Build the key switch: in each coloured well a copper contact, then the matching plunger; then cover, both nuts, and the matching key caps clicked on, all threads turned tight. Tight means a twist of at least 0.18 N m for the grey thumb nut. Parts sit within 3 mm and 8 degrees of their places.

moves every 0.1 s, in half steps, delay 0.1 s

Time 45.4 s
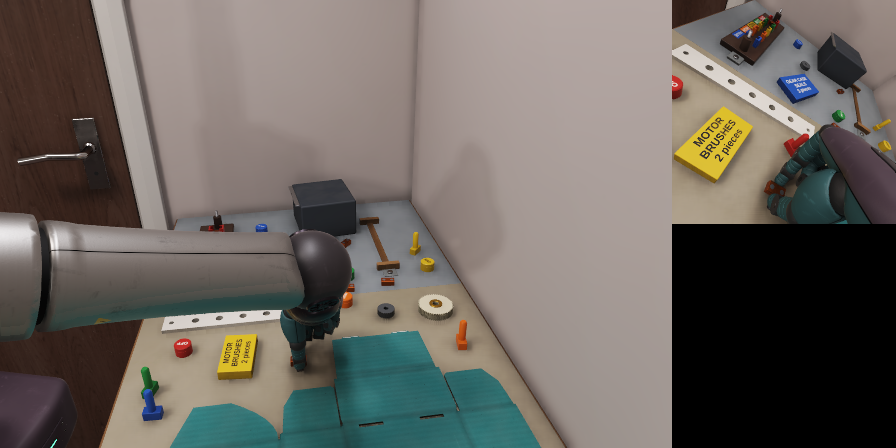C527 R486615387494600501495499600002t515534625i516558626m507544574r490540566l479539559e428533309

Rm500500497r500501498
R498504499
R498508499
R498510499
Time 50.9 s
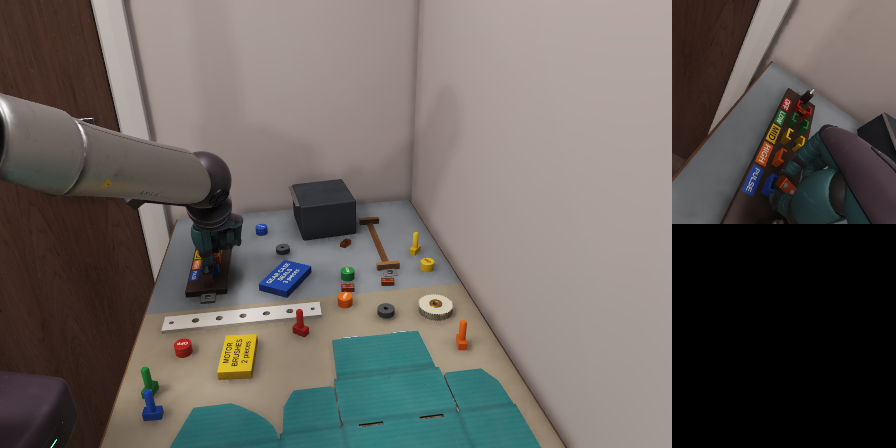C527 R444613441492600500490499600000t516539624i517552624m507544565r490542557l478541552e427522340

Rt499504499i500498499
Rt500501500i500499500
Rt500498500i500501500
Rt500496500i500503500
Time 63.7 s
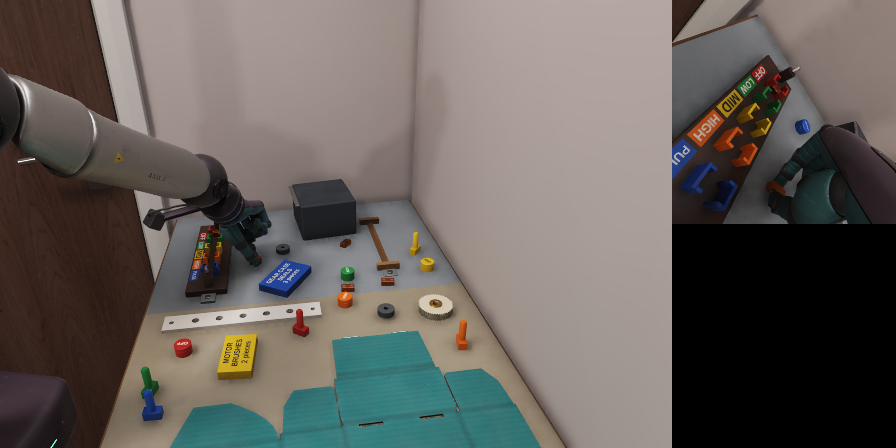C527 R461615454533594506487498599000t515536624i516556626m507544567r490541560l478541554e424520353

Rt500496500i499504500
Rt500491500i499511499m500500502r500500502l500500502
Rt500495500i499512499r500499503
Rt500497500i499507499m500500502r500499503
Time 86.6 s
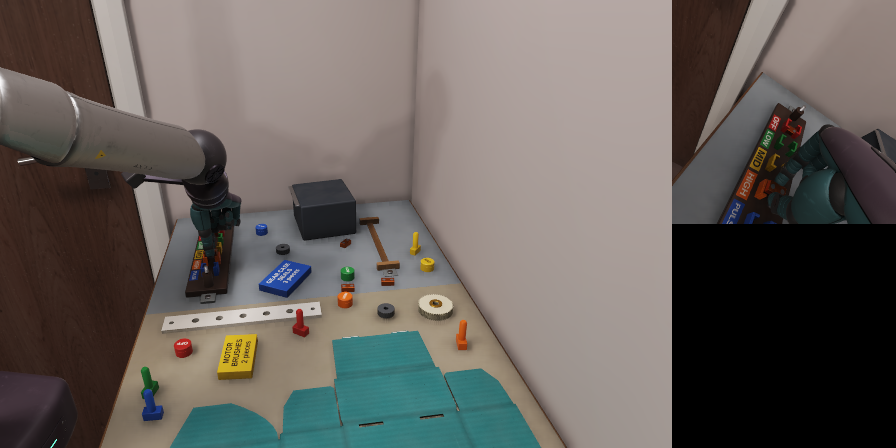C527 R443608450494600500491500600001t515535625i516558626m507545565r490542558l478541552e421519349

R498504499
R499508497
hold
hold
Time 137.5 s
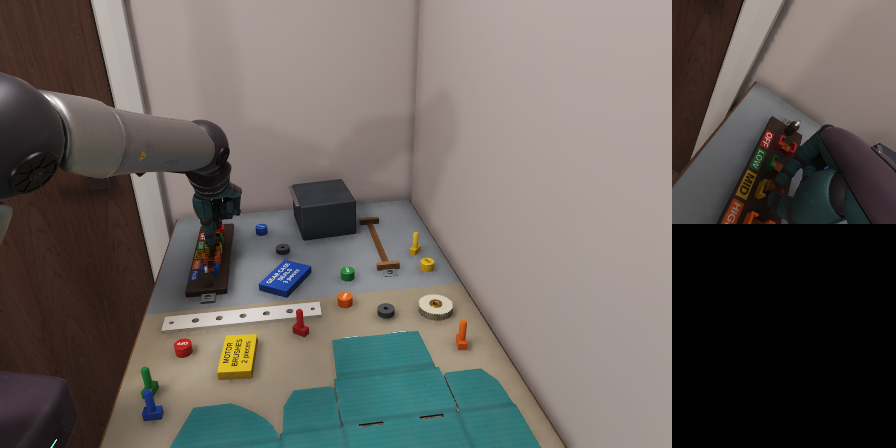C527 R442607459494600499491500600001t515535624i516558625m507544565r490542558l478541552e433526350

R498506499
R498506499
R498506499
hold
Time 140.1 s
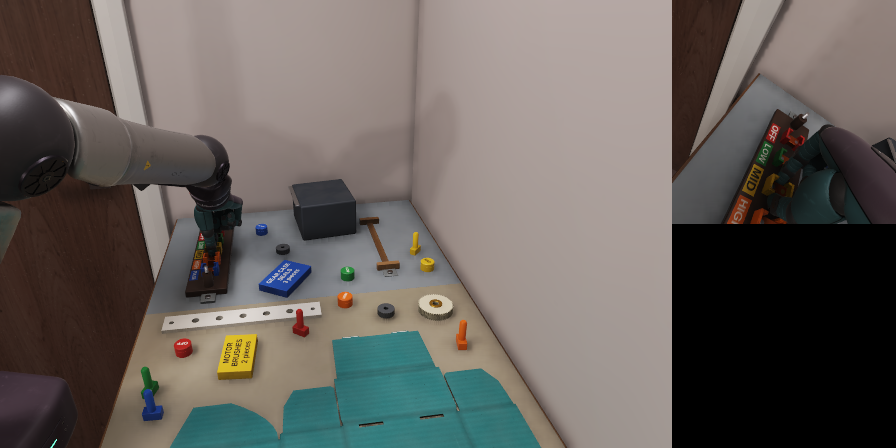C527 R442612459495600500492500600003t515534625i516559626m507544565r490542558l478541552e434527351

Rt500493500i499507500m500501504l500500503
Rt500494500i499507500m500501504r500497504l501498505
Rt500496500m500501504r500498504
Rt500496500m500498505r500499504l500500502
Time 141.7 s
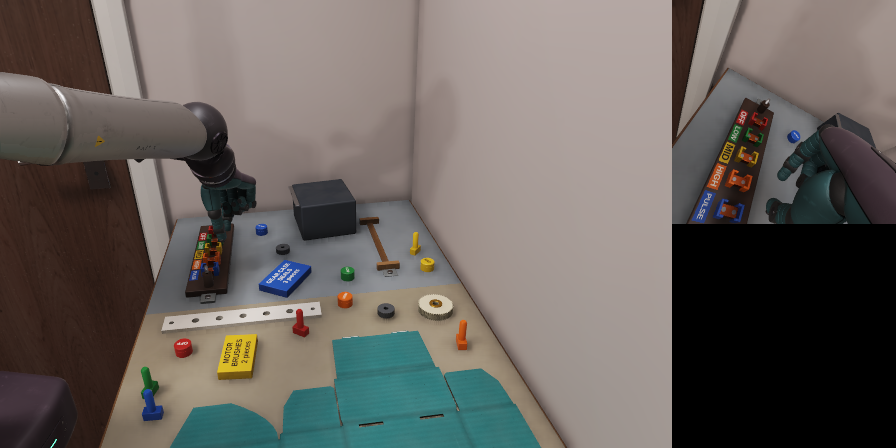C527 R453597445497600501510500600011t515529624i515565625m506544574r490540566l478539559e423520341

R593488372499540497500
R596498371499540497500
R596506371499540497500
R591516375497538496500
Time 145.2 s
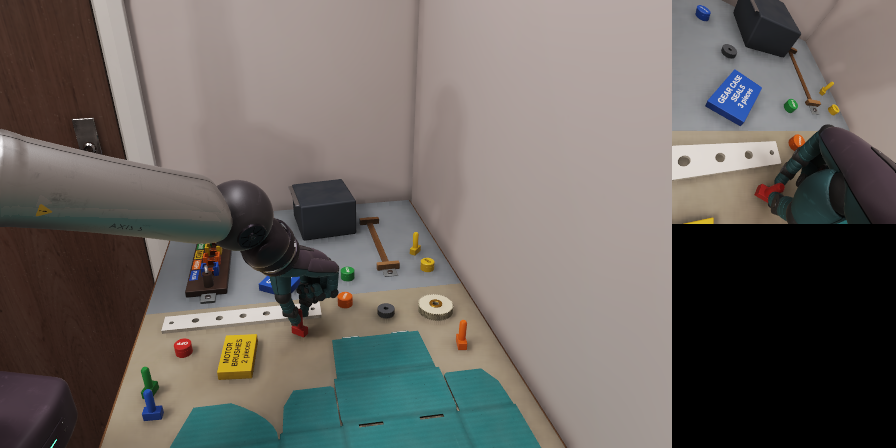C527 R486610403500600500554500584000t515536624i516556625m506544573r490540565l479540559e415518325

R496480498m500500497r500500497
R492462507501496498500i501490496m500500497r500500497l500500498
R483442521501490498500m500500497r500500497l500500498
R468434547503482499500t501510497m500500497r500500497l500501498
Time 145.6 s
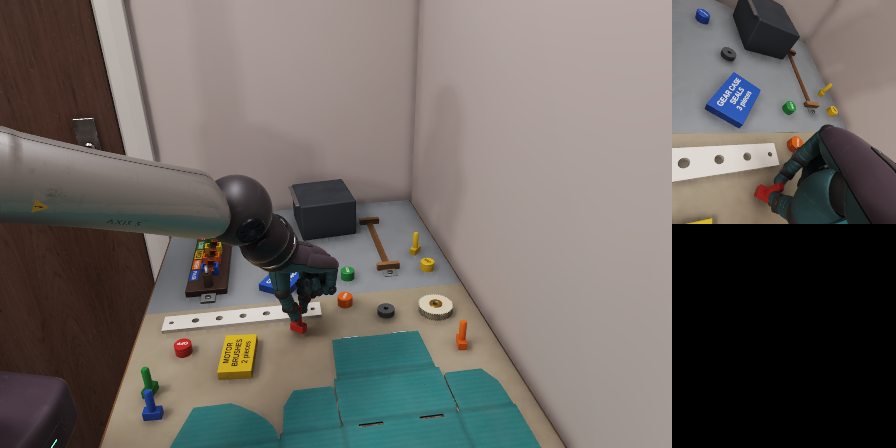C527 R485607403500600500554500584000t515536624i516556626m506544569r490540561l479540556e413518325

R451434574502476501500m500500497l500501498
R437444598502472501500m500500497r500501498l500501498
R427456614501470498500
R422468620503468499500m500500497r500501498l500501498
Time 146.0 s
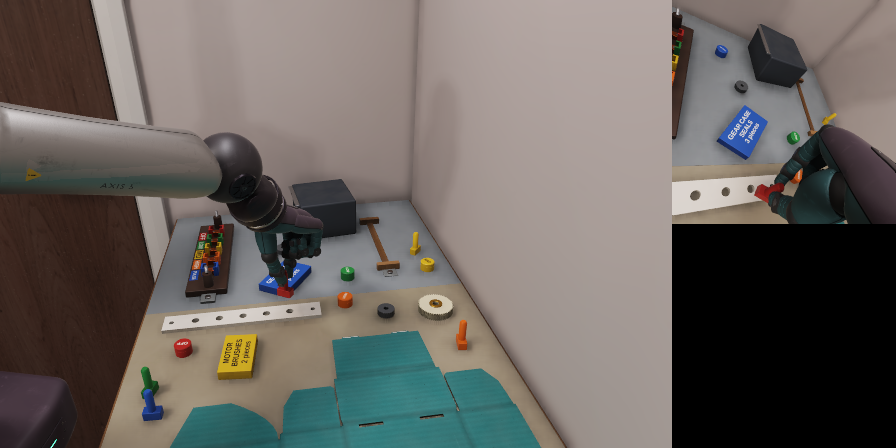C527 R479597413500600501543499590000t515536624i516556625m506544566r490540558l478541553e411516327

R420478624503468499500
R420484624502468501500
R420490624503468499500m500501499r499502499
R418496623503468499500
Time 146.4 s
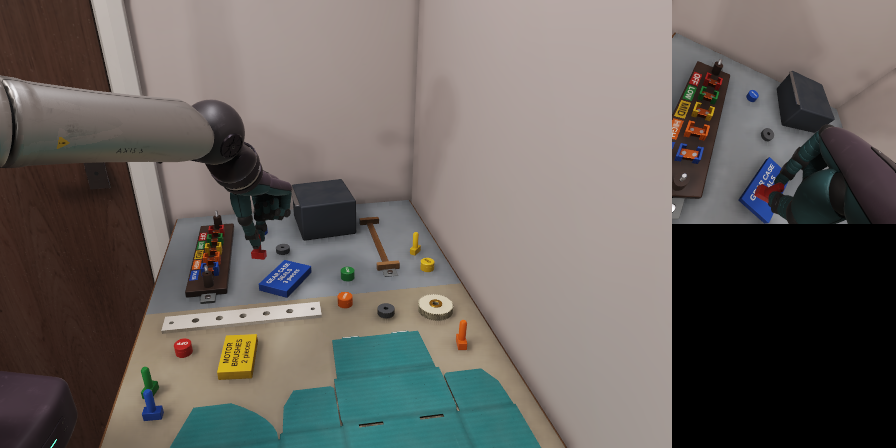C527 R467593433501600501526499596000t515536624i516556625m506544563r490541556l478542551e416517334

R418502623503470499500
R418506623502470501500
R420512624502470501500
R424518616503470499500
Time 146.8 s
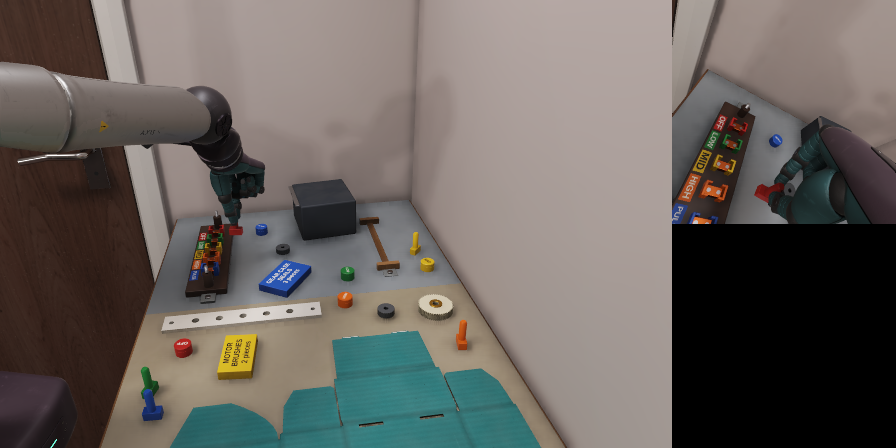C527 R456593451500600502511498599000t515536624i516556625m506545562r490543556l478542551e423520345

R431526606503472499500
R443530586503476499500
R458534560503482499500
R474530534503488499500
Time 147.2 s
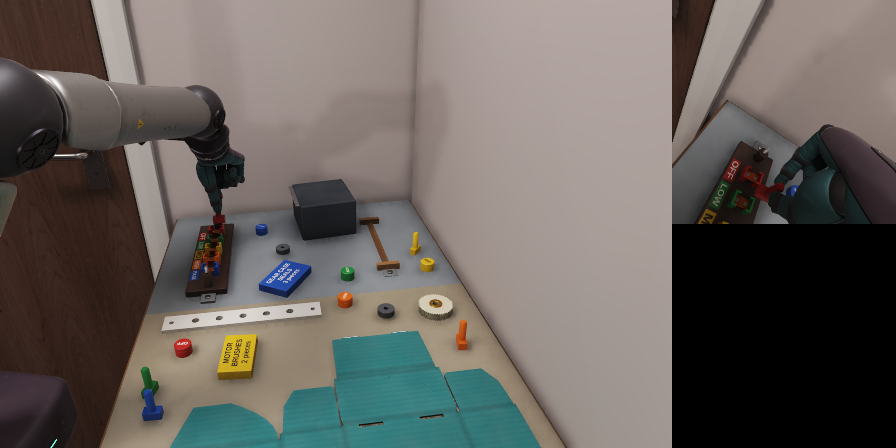C527 R443597472500600503493497600000t515536624i516556625m506545562r490543556l478542551e430525359

R486518515
hold
hold
R498500499
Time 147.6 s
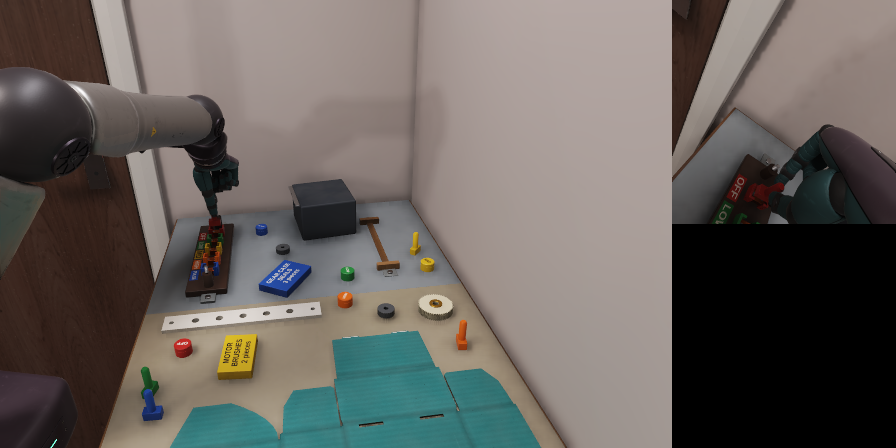C527 R440601476500600504488496599000t515536624i516556625m506545562r490543556l478542551e433528363

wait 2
R499500497503500499500
R499502497506500496500
R499506497
R499508497
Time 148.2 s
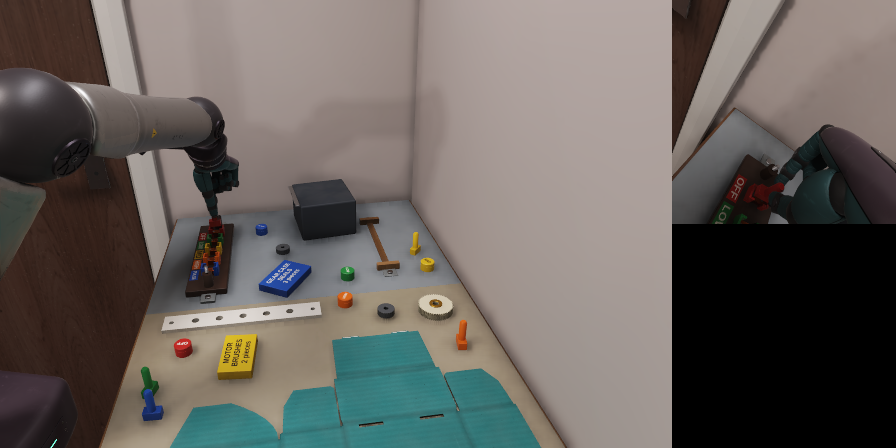C527 R440601477500600505488495599000t515536624i516556625m506545562r490543556l478542551e433528362

R498510499
R498510499
R496510498
R497510496
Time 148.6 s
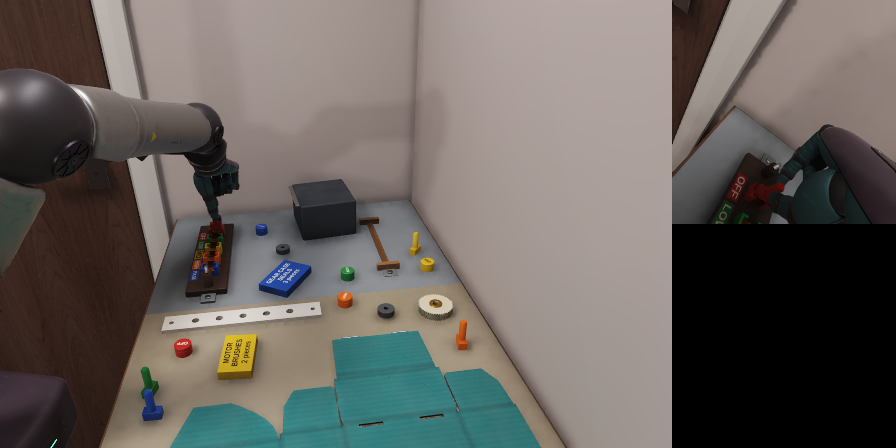C527 R440603477501600506488494599000t515536624i516556625m506545562r490543556l478542551e433528362

R497508496
hold
hold
hold
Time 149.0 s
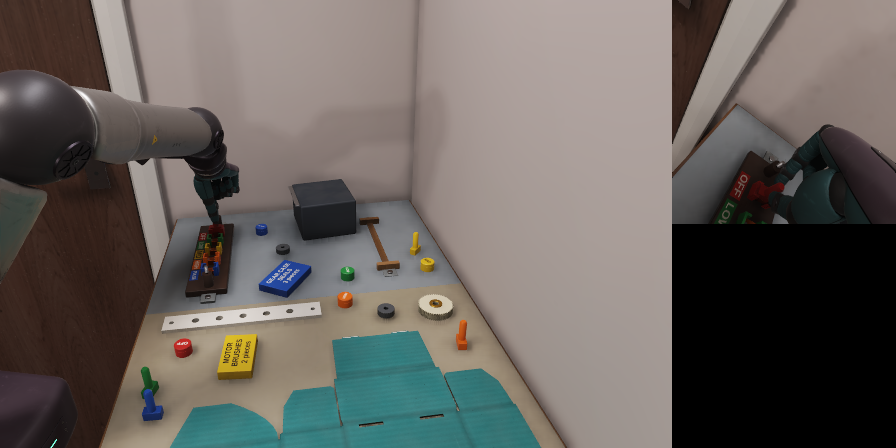C527 R440604476501600506488494599000t515536624i516556625m506545562r490543556l478542551e434528362

Rt501508498i501493498
Rt500503499i500498499
R498500499t500499500i500501500
Rt500496500i500503500
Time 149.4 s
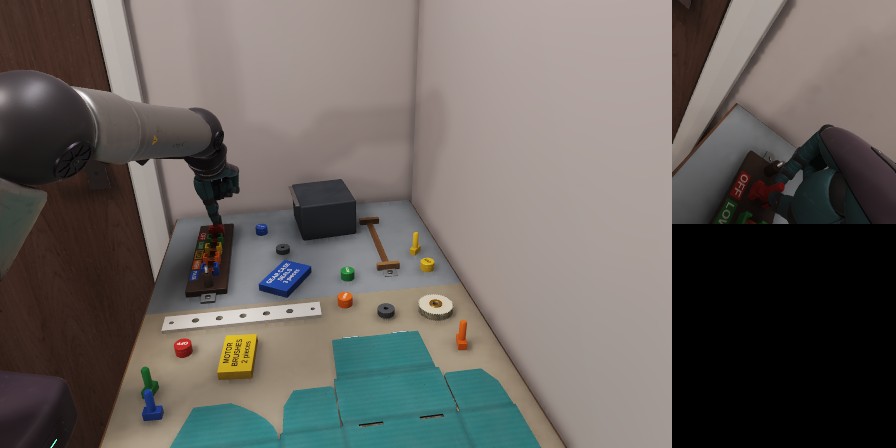C527 R440605476501600506488494599000t515536624i516557625m506545562r490543556l478542551e434528362

Rt500495500i499504500
Rt500493500i499508500m500499505r500498504l500498504
Rt500495500i499506500m500497506r500499504l500499503
Rm500499507r500498507l501498505
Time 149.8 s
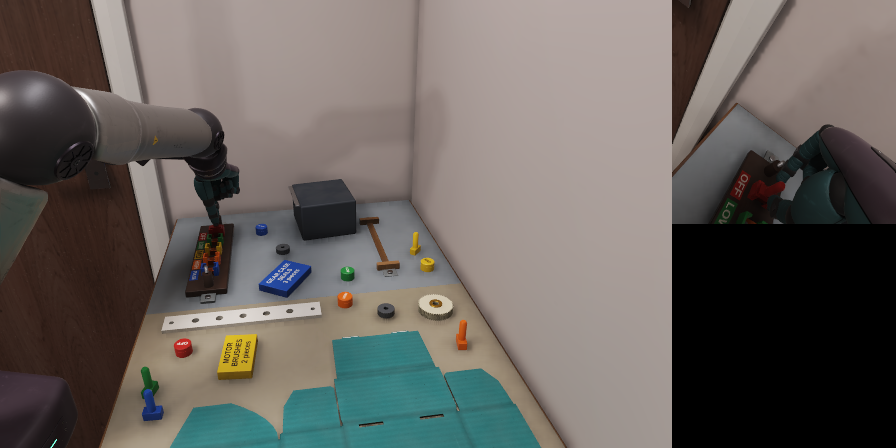C527 R440605476501600506488494599007t515531624i515562625m506545563r490542557l478541552e434528362

Rm500500503l501500503
Rm500500502r500500503l500500503
R498496499m500500502r500500502l500500502
R498482499r500500502e504502497
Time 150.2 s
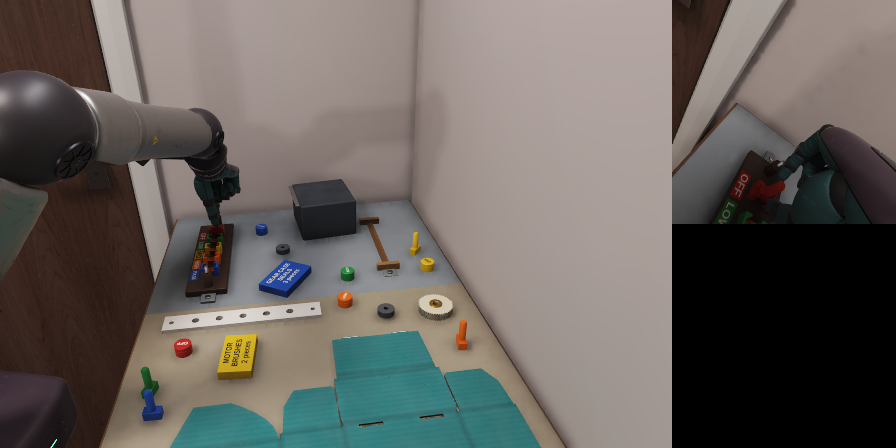C527 R440605476501600506488494599011t515528624i515566625m507543569r490540563l478540557e434528362

R500466496m500500502l501500501
R512448479m500500502r500500501l501500501
R526438459m500500502r500500501
R545442426498502499500m500500502
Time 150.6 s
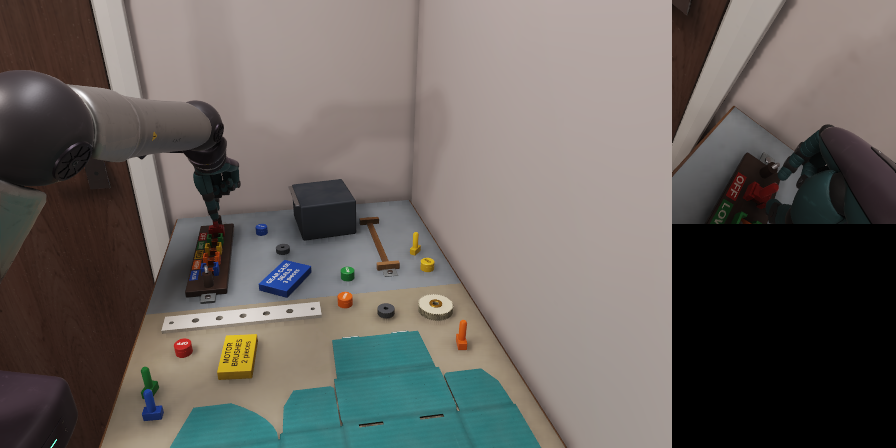C527 R440601476501600506488494599011t515528624i515566625m507543572r490540565l479540558e434528361

R554452397
R552468374497504501500l500500501
R543478361
R530486355497504501500
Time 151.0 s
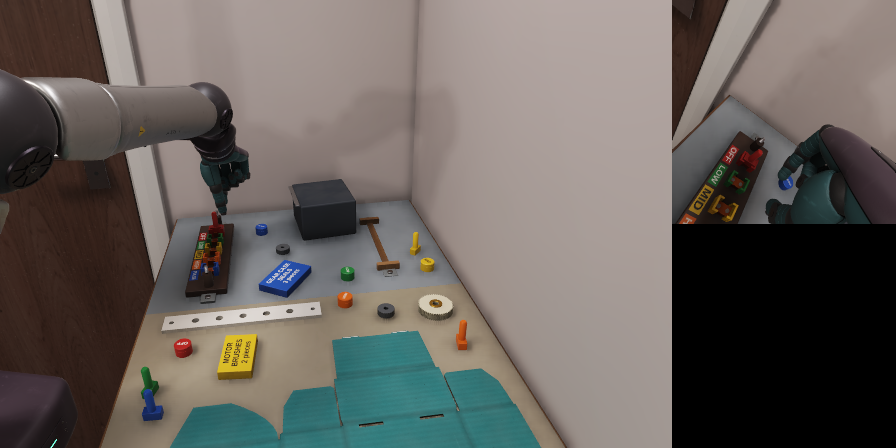C527 R449592462502600506489494599011t515528624i515566625m507543574r490540566l479539559e431525348

R521492352
R511496350496502500500
R503500348495502502500
R494504348496504503500e435504386
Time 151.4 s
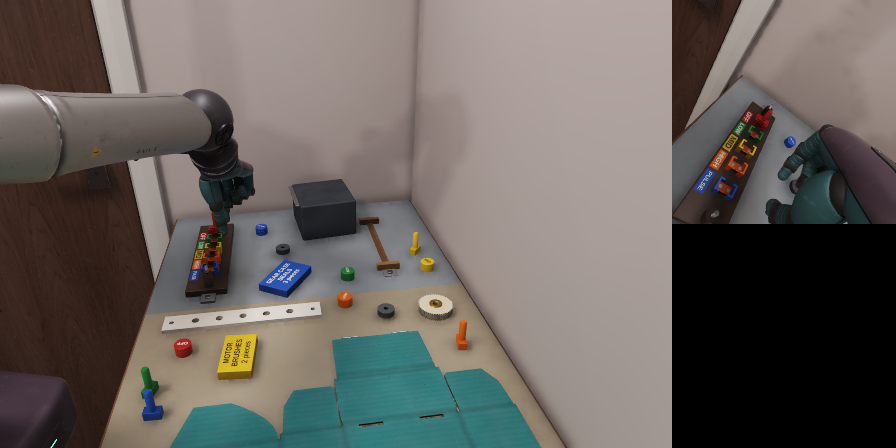C527 R453591441502600505491495599011t515528624i515566625m507543574r490540566l479539560e424522329

R487506347
R483510347497504501500
R480510348
R475514350496502500500
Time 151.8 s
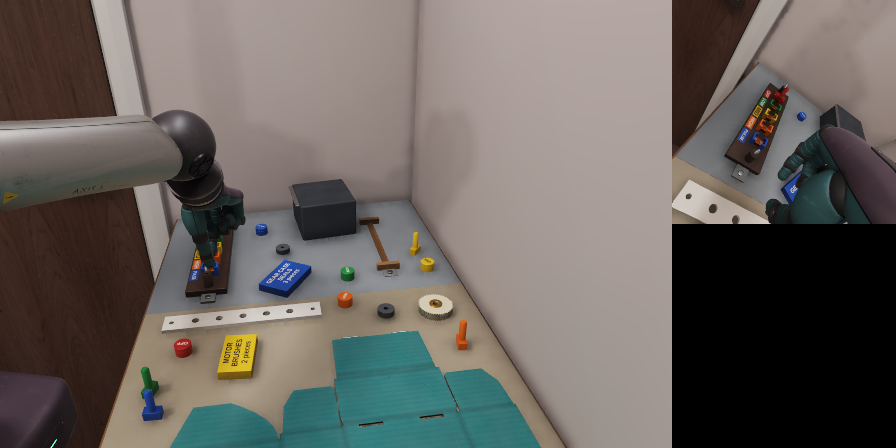C527 R453592413501600504493496600011t515528624i515566625m507543574r490540566l479539560e413524310

R472516351496502503500
R470520352496504503500
R466526355
R467530366497504501500
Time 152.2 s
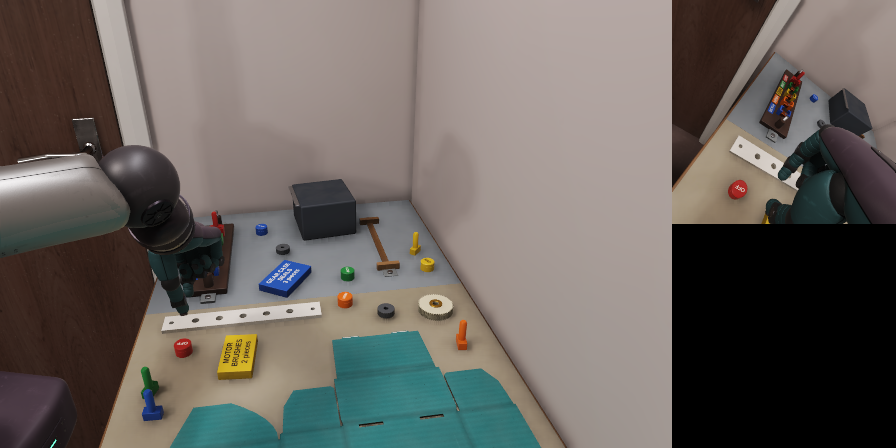C527 R449594389501600502495498600011t515528624i515566625m507543574r490540566l479539560e399530292

R470536383
R476538413497502501500
R482538440
R489528468
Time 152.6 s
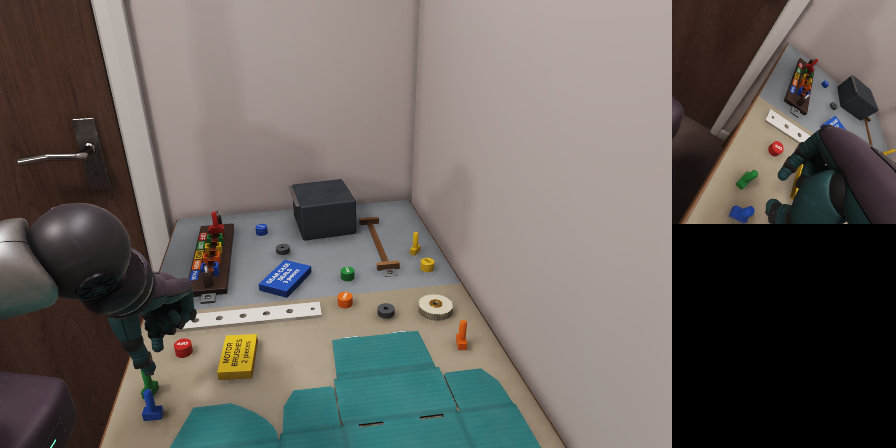C527 R444600369500600501497499600011t515528624i515566625m507543574r490540566l479539560e385539281

hold
hold
hold
R500500500
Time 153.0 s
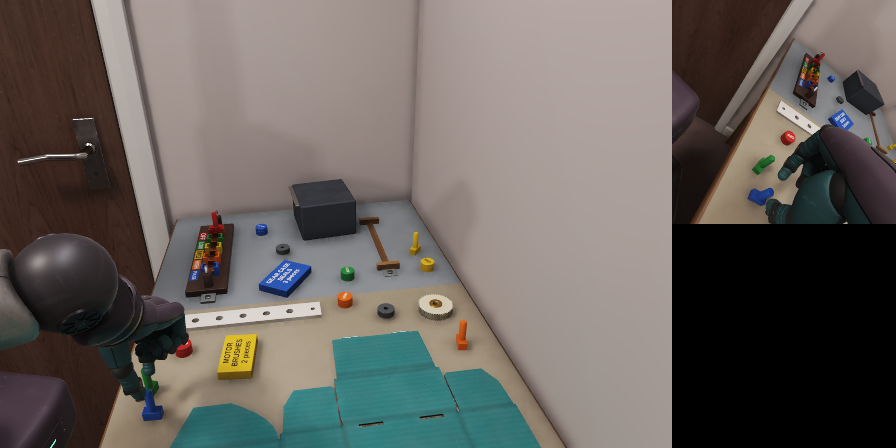C527 R443603365500600501497499600011t515528624i515566625m507543574r490540566l479539560e382541279

hold
Re491478518
Re478452541
Re467432564
Re462424577
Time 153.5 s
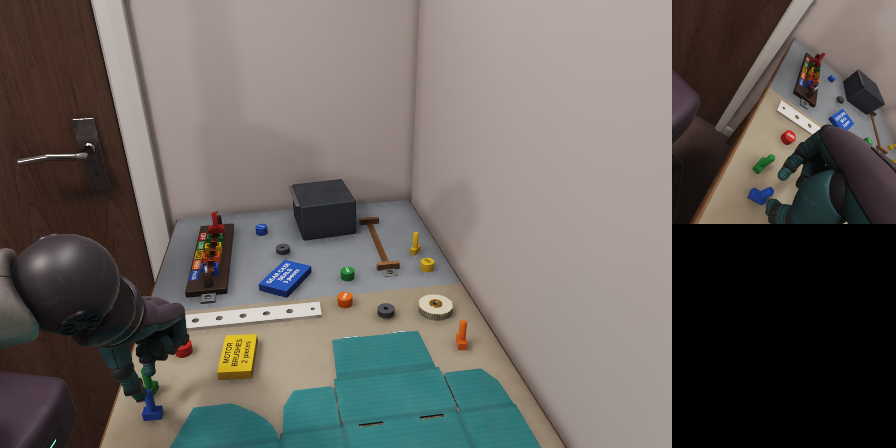C527 R443603365500600501497499600011t515528624i515566625m507543574r490540566l479539560e381538281

Re464424587
Re468428593
Re473434598
Re475438601
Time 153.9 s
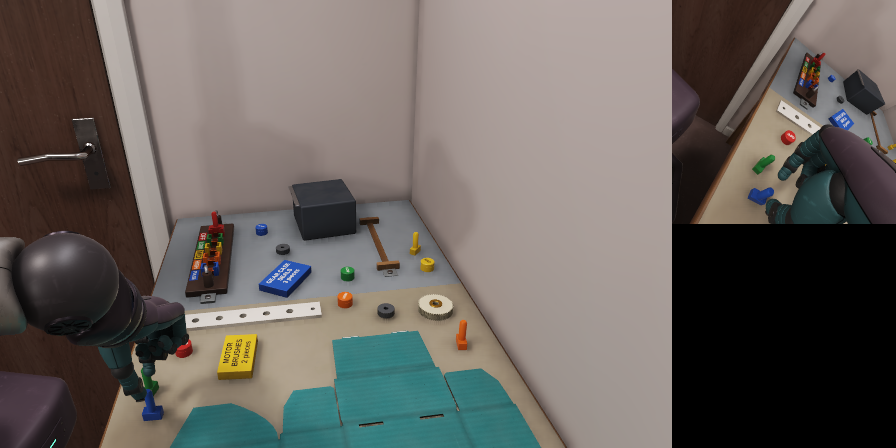C527 R443603365500600500497500600011t515528624i515566625m507543574r490540566l479540560e375526294

Re480444606
Re485448608
Re490456608
Re493462606
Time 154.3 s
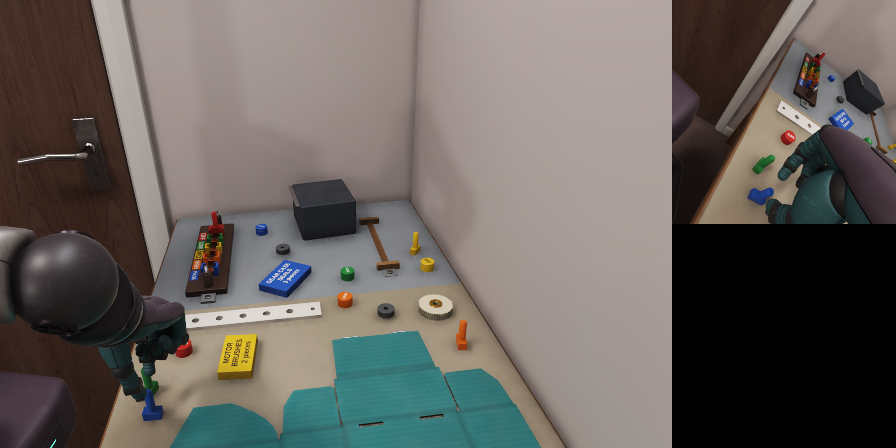C527 R443603365500600500497500600011t515528624i515566625m507543574r490540566l479539560e372516311

Re498472592
hold
hold
hold
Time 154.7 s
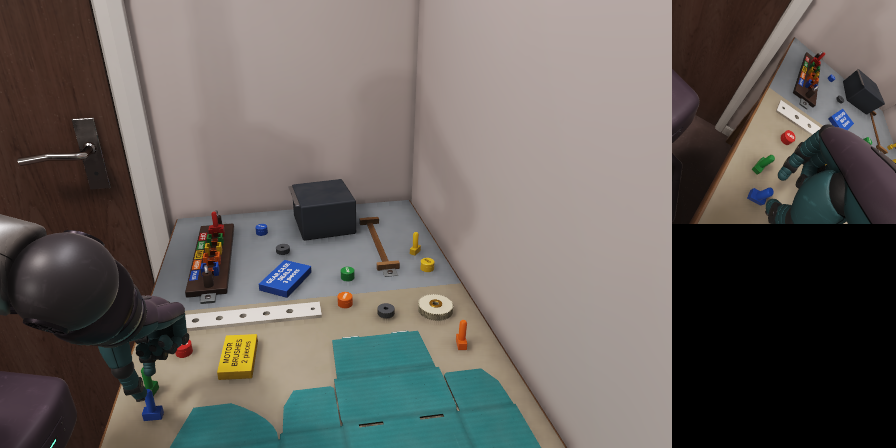C527 R443603365500600500497500600011t515528624i515566625m507543574r490540566l479539560e371511326

hold
hold
R500506500
R500512500498500499500e507500499
R500520500e511500496
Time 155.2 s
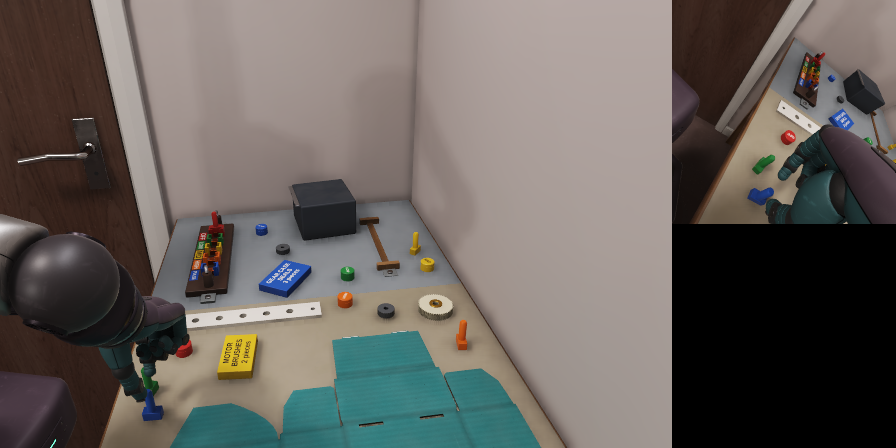C527 R443604365500600500497500600011t515528624i515566625m507543574r490540566l479539560e371511327

R499524497e512500494
R499526497e516500494
R499526497e515500496
R498518499e512500497
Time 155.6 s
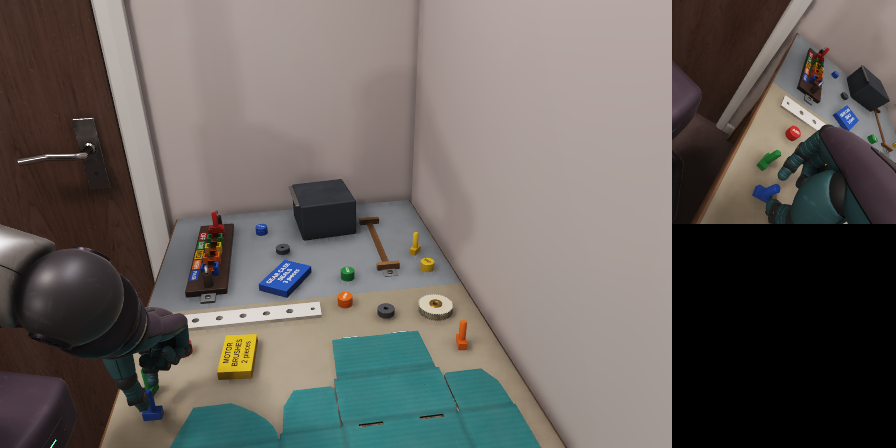C527 R443608365500600500497500600011t515528624i515566625m507543574r490540566l479539560e373511327

Re507500499
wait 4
R500500500
hold
hold
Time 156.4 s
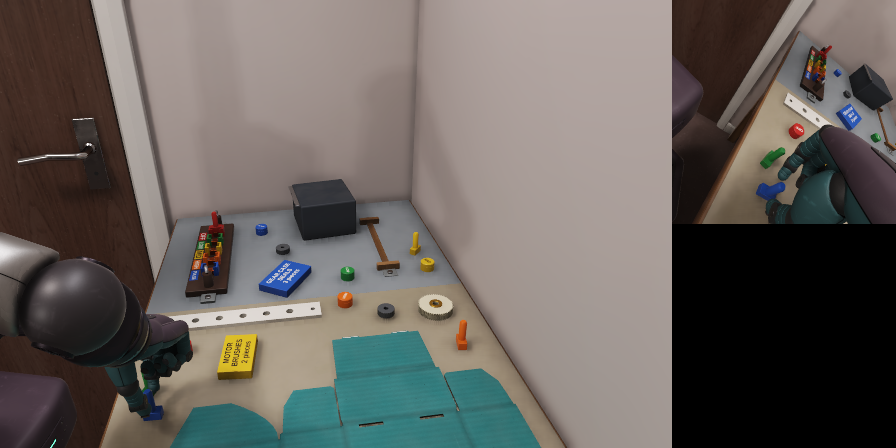C527 R443610365500600500497500600011t515528624i515566625m507543574r490540566l479539560e374511327

R500500500
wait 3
Rt500504500i500495500
hold
Rt500504500i501494500
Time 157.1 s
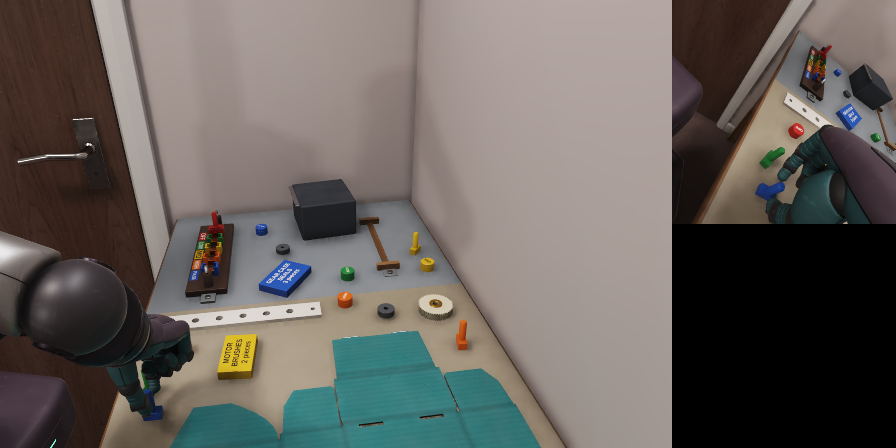C527 R443610365500600500497500600008t515530624i515563626m507543574r490540566l479539560e375511327

Rt500504500i501494500
Ri501494500
Rt500503500i501494500
hold
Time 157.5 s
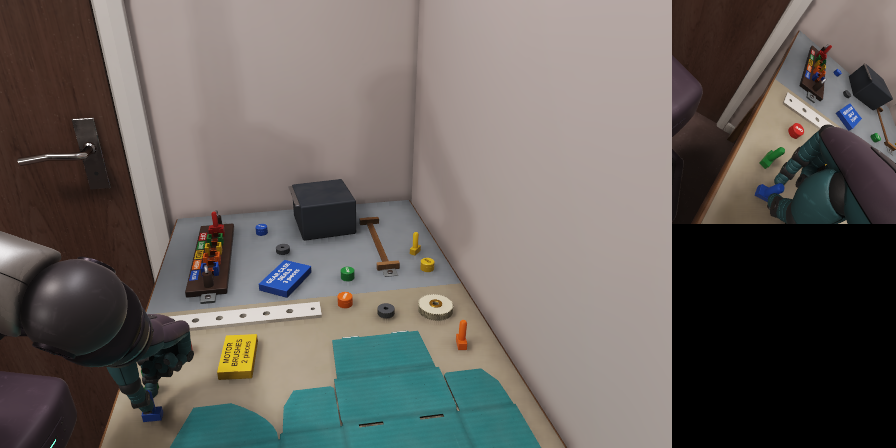C527 R443610365500600500497500600001t515534624i516557626m507543574r490540566l479539560e375511327

Rt500504499i500496498l500500499
Rt501508497i501492496m500500497r500500497l500500498
Rt501510497i501491496l501500497
R498494499t501510497i502490497m500500497r500500497
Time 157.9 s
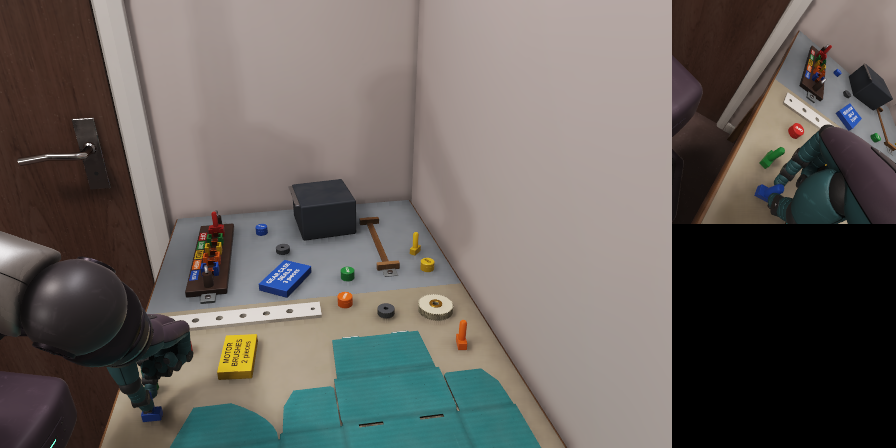C527 R443610365500600500497500600000t515535624i516555625m507543572r490540564l478540558e375511327

R500482500m500500497r500500497l501501498
R501464512i502490496m500500497r500500497l501500498
R506446529t501510497i501489496m500500497r500500497l500500498e486510464
R513438560m500500497r500500497l500500498e499506479
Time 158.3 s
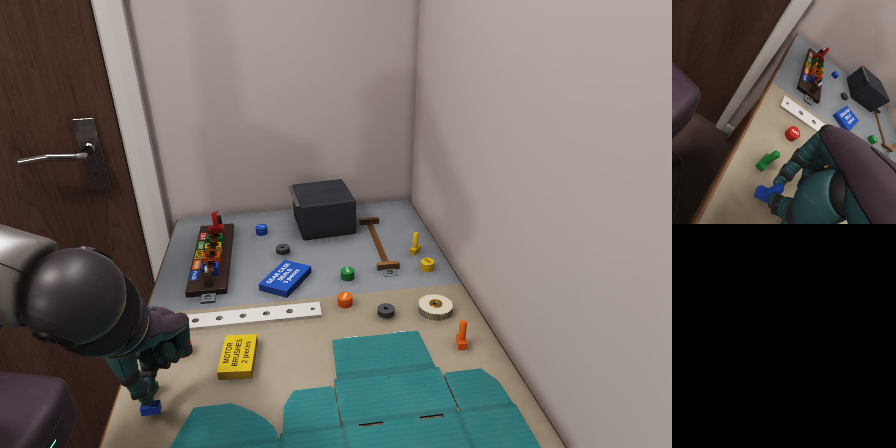C527 R443606366500600500497500600000t515535624i517555625m507543568r490540561l479540555e373511325

R522438593502498501500t501511497m500500497l500500498e518496513
R527448620m500500497r500501497l500501498e532486553
R525460637502498501500e537480585
R523470645503498499500i502489496m500501498l500501498e534480610
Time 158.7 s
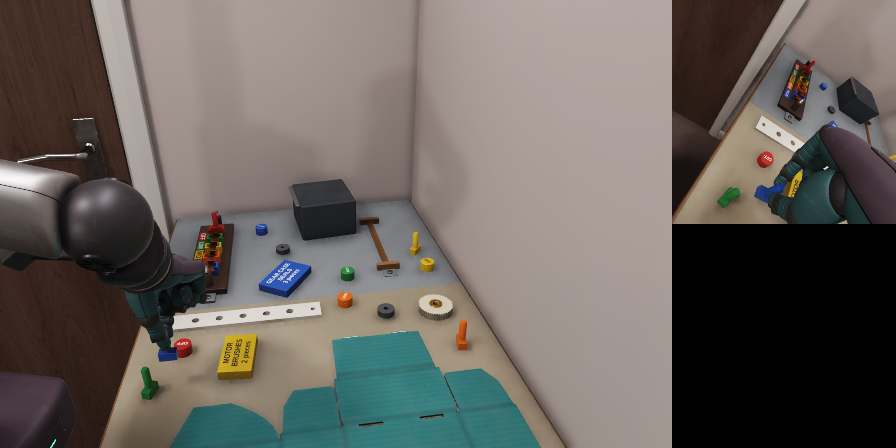C527 R447597381500600500496500600000t515535624i516555626m507543565r490541558l478541553e375511326

R517478648503498499500e525486628
R512486650503496499500m500501499r500501499l500501499e517494635
R505494649e511502632
R496500649504496500500e510508618
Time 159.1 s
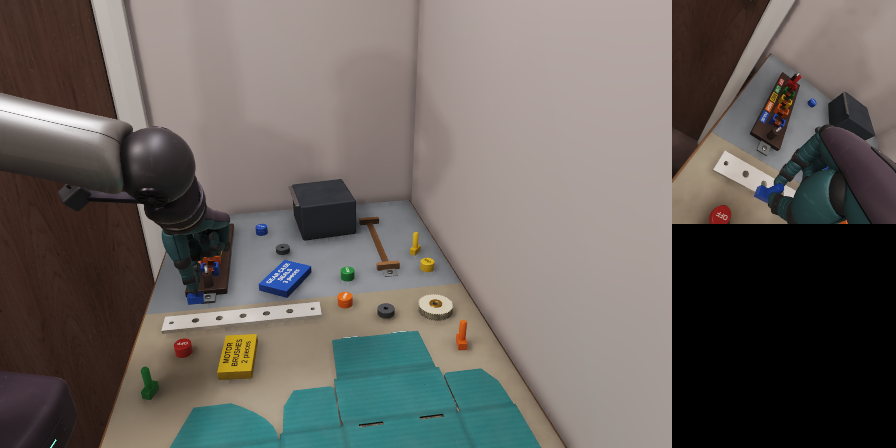C527 R450593405500600500494500600000t515535624i516555626m507545563r490542556l478542551e379508345

R487506647r499502499
R477516640
R470524626503498499500
R472532600
